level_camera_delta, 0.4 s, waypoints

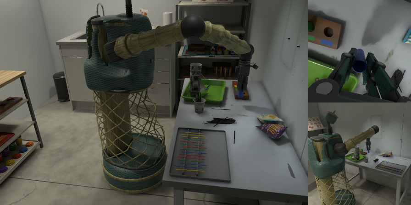R 534 643 1475, 1 100 -1, -18 0 -98, 26. Base. Camera 778, -2 45 89, 100 4 0

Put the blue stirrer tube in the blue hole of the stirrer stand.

R540505585501500500499 B500500500
